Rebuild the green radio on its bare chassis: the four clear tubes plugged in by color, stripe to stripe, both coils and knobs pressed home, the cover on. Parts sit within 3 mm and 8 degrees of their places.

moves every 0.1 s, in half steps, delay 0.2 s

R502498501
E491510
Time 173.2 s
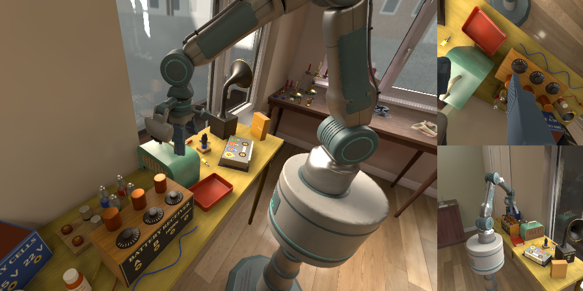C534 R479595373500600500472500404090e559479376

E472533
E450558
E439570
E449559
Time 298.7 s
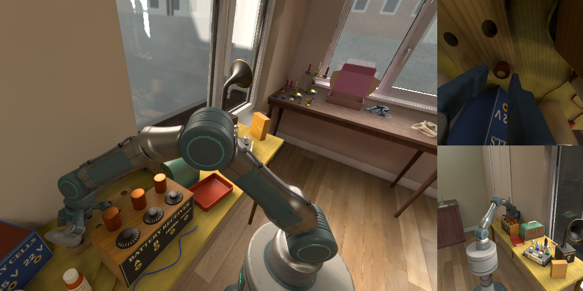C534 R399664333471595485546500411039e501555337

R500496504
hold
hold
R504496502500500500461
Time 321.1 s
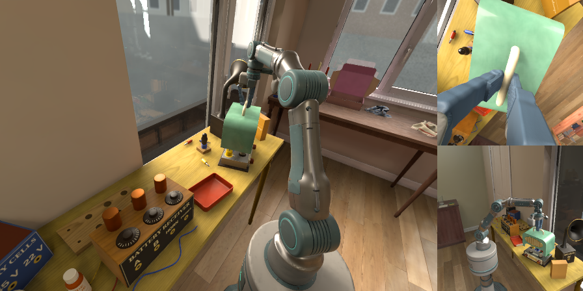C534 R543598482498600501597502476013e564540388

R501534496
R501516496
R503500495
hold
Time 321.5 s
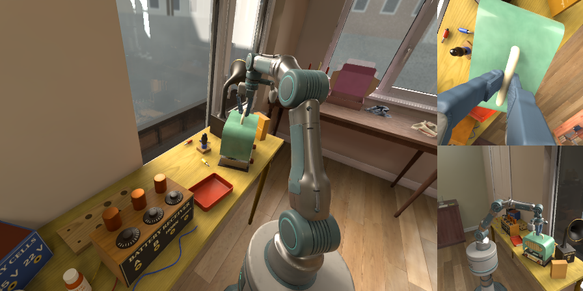C534 R543609482498600501597503476013e565540388

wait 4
R501488496
hold
hold
R501492496500500500500
R501496496500500498500
R501500496
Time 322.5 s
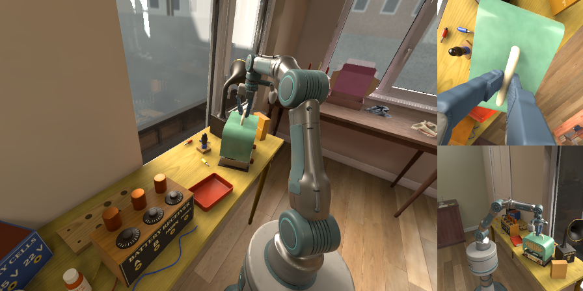C534 R543609482498600501597502476013e565540388

R501502496500500500500
R501502496
R503500495
R501500498
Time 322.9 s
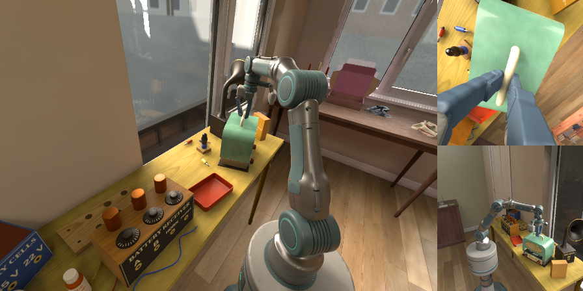C534 R543611482499600500597501476013e564541388

R501500498
R501500498
R501500496
R501500496
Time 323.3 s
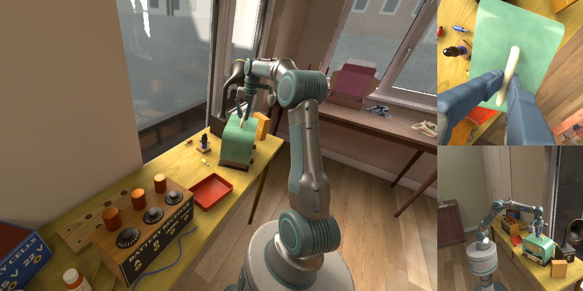C534 R543614482499600500597501476013e564541389

R501500496
R501500496
R503502495
R503502495
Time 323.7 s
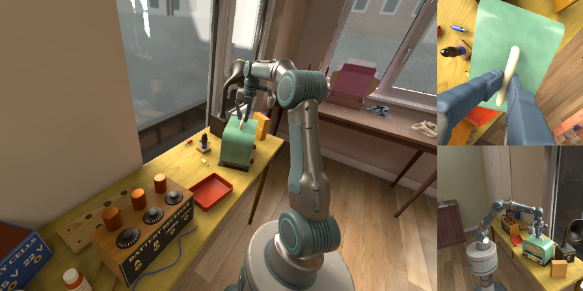C534 R543616482499600500597501475013e564541389

R501500498
R501498498
R501500498
R501500496
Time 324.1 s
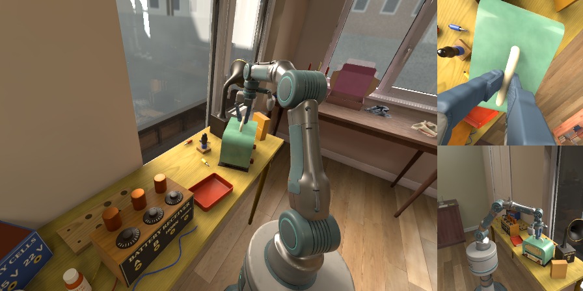C534 R543619482499600500597501475013e564541389

R501500496
R501500496
R503502495
R503500497
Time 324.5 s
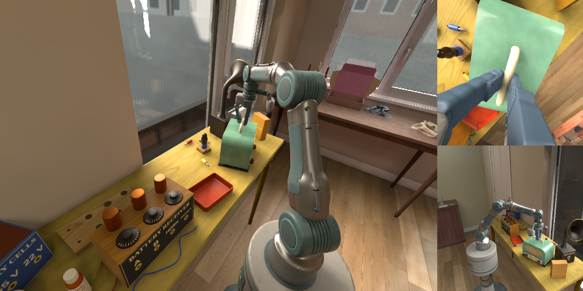C534 R543621482499600500597501475013e564541389

R501500498
R501488496
R501488496
hold
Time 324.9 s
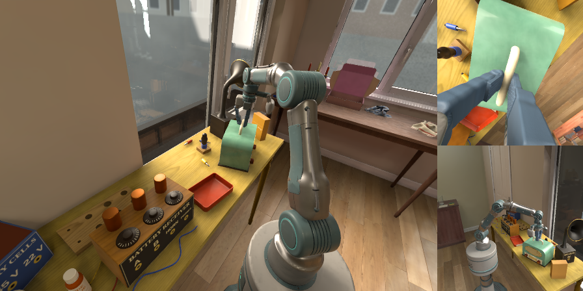C534 R543623482499600500597501476013e564541390

hold
hold
hold
R501490498
R501500498500500500517
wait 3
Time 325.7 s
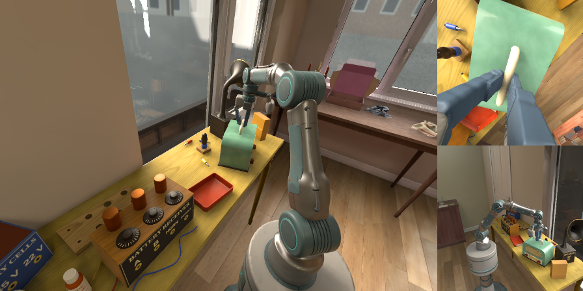C534 R543623482500600500597500475013e564542390

hold
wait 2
R505498497
R507494496
R505476495
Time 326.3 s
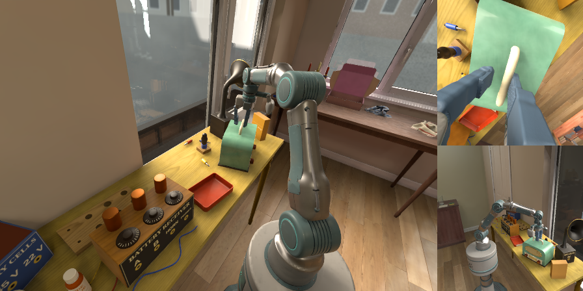C534 R543623482499600500597501475030e564542390

R501454496500500500540
R501436496
R503428497
R503422497
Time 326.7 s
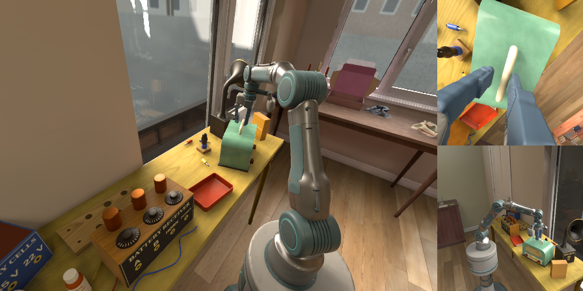C534 R543619482499600500597501476032e564541389

R503422497
R503424497
R503428497
R503438495
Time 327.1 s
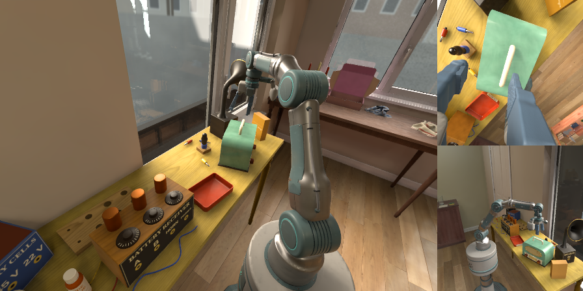C534 R544604482499600500597500476070e564541388

R501452496
R501474496
R501490498
hold
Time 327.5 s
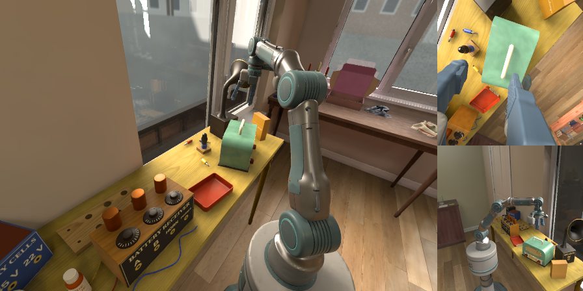C534 R544591482499600500597500476070e564542390

hold
hold
hold
hold
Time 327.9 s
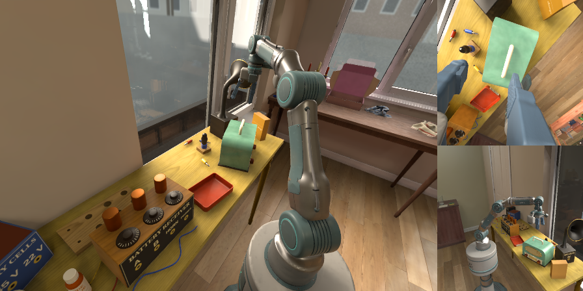C534 R544591482500600500597500476070e564542390

hold
hold
hold
hold
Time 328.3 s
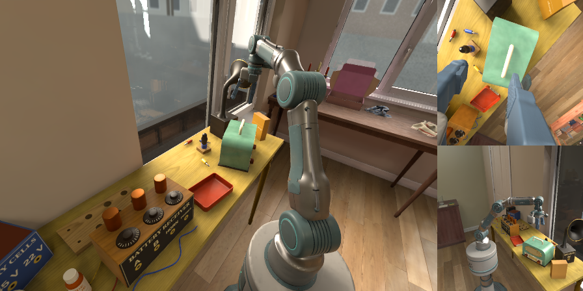C534 R544591482500600500597500476070e564542390

hold
hold
hold
hold
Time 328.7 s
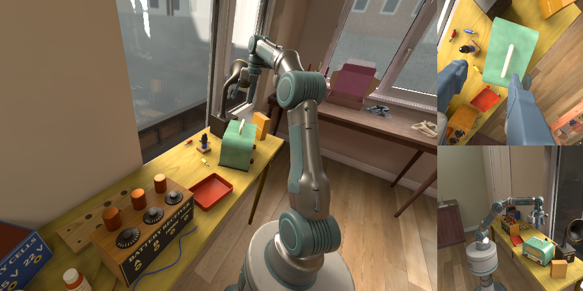C534 R544591482500600500597500476070e564542390

done
